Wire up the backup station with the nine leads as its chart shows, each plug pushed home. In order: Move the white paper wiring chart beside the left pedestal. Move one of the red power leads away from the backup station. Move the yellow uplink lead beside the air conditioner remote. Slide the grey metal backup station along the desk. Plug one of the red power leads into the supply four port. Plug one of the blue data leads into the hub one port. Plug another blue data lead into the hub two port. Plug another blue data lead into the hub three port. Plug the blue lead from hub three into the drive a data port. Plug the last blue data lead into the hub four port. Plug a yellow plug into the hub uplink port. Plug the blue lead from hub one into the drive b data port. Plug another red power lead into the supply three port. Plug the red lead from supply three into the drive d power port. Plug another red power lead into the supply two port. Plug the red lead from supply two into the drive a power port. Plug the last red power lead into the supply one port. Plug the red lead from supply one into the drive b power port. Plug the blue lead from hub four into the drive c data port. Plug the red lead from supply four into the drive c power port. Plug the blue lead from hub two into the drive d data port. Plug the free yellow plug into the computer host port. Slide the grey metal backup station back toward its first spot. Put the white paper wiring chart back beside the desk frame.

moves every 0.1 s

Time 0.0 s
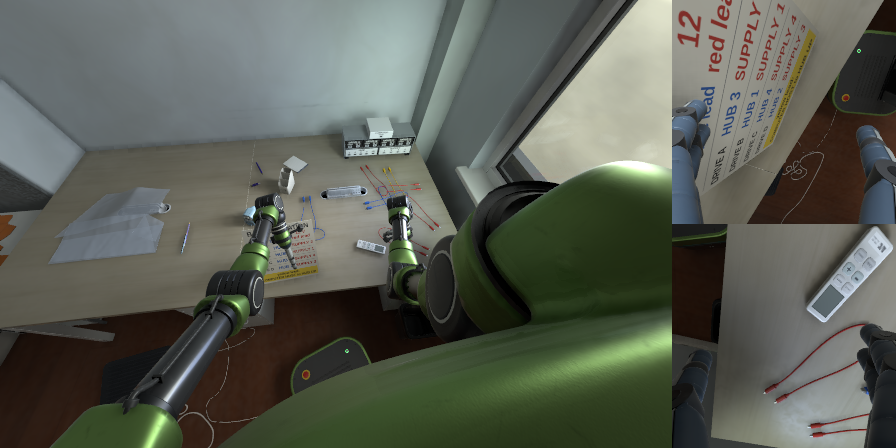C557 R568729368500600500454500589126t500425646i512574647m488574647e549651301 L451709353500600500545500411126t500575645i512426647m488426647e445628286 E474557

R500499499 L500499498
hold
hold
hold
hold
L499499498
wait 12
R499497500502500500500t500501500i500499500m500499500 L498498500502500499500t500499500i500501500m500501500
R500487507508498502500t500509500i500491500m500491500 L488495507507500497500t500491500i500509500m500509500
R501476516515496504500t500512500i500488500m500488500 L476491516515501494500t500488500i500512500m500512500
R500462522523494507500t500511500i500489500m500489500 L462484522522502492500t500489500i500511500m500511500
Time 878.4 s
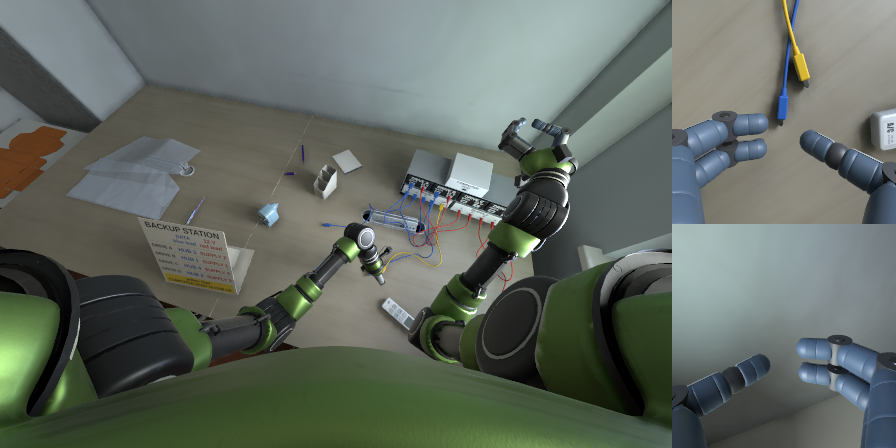C562 R608586363489487599401512491021t500480629i512518630m488519631e562655255 L534711312513599508552500414025t500521629i512479631m488479630e459654260 E500562

hold
hold
L500500500
L501500501
hold
L500499500
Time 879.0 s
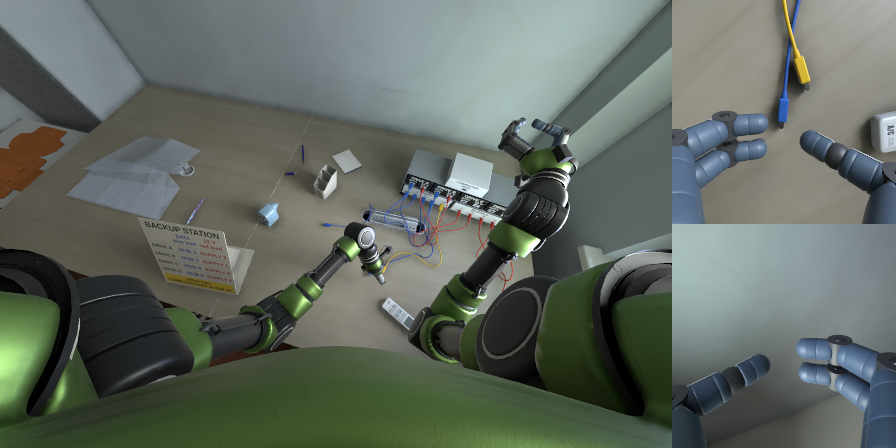C562 R608586363489487599401512491021t500480629i512518630m488519631e562655255 L535711313514599508552500414025t500521629i512479631m488479630e459653260 E500562

hold
hold
L499510498
L498521498
L497527498
L498526499
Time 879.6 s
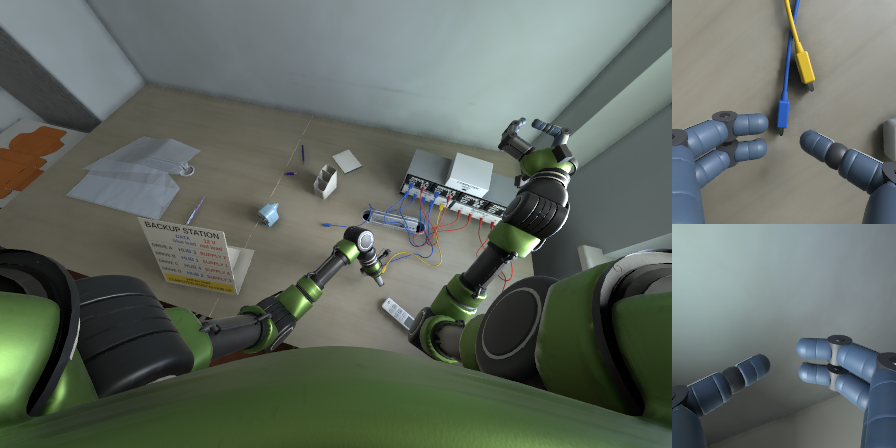C562 R608586363489487599401512491021t500480629i512518630m488519631e562655255 L535718313513599508552500414025t500521629i512479631m488479630e459653260 E500562

L498522499
L499518499
L499514499
L499510499
L499506499
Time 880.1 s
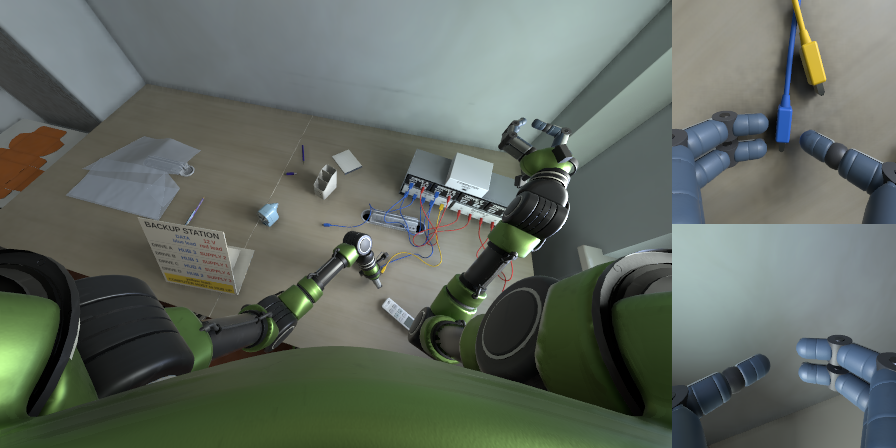C562 R608586363489487599401512491021t500480629i512518630m488519631e562655255 L534725312514599508552500414025t500521629i512479631m488479630e460653261 E500562

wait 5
L498499498
hold
hold
hold
Lt500496500i500504500m500504500
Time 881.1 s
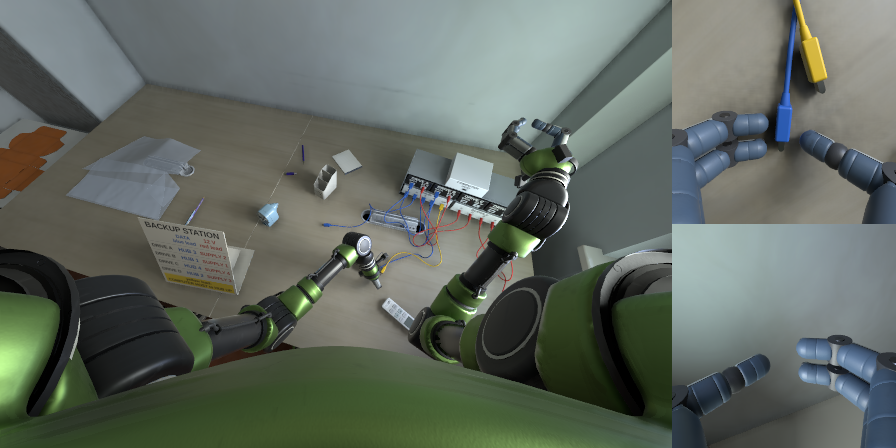C562 R608586363489487599401512491021t500480629i512518630m488519631e562655255 L534726312514599508552500414025t500521629i512479631m488479630e460653261 E500562

Li500505500
Lt500496500i500505500m500504500
Lt500495500i500505500m500505500
Li500505500
Lt500496500i500505500m500504500
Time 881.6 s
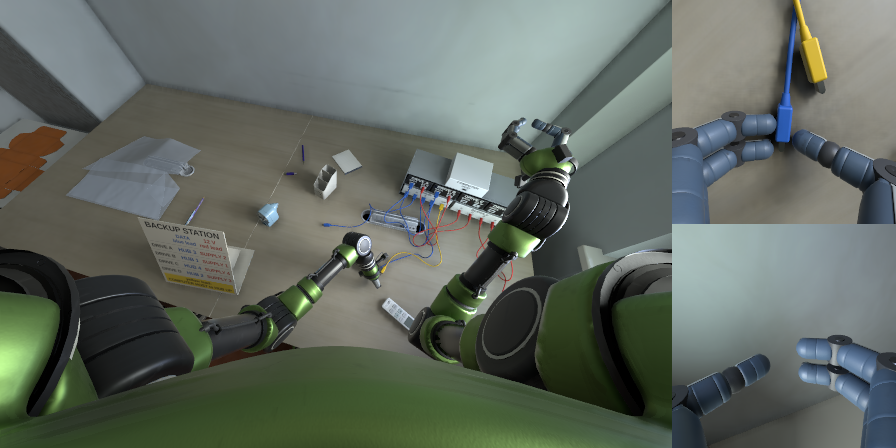C562 R608586363489487599401512491021t500480629i512518630m488519631e562655255 L534726312514599508552500414012t500515629i512486631m488486630e460653261 E500562

Lt500495500i500505500m500505500
Lt500498500i500501500
Lt500501500i500499499m500505500
Lt500499500i500501499m500499500
Lt500497498i500503498m500500499
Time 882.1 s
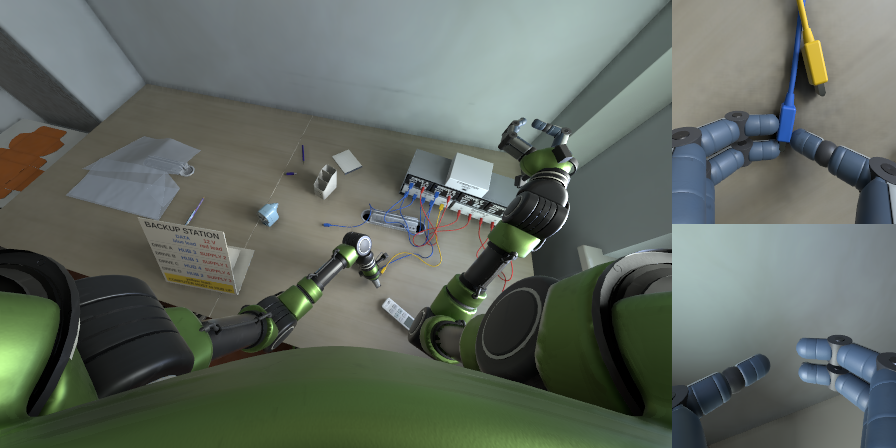C562 R608586363489487599401512491021t500480629i512518630m488519631e562655255 L534726312514599508552500414007t500513630i512487631m488490631e460653261 E500562

Lt500494497i500505498m500501499
Lt500493496i500506498m500504498
hold
hold
hold
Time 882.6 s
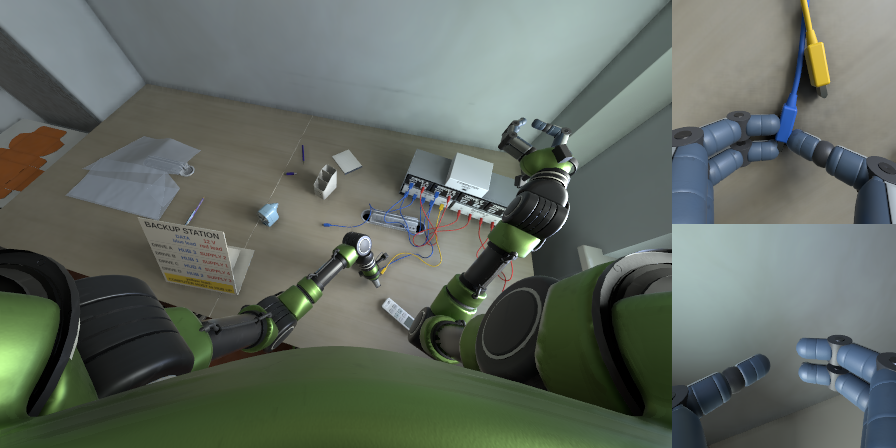C562 R608586363489487599401512491021t500480629i512518630m488519631e562655255 L534726312514599508552500414005t500511629i512489631m488490630e460653261 E500562

L498496501t500494497i500506497m500505498
L496492504t500491495i500508496m500507497
L491489511501501499500t500491494i500509495m500507496
L486489518501502499500m500508496
L481491525501502498500
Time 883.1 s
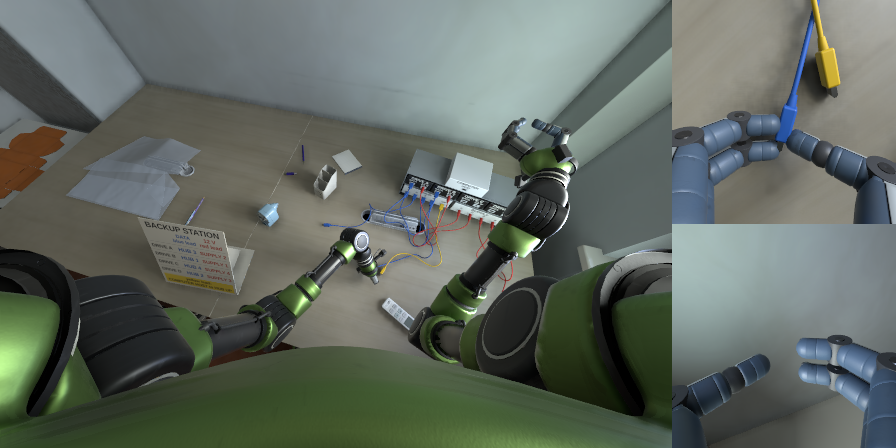C562 R608586363489487599401512491021t500480629i512518630m488519631e562655255 L531723316514599509551500414004t500510628i512489631m488490630e459653261 E500562

L478492531501502498500
L475493534501502498500
L475493535502503498500
L476492536502503498500
L477492536502503498500
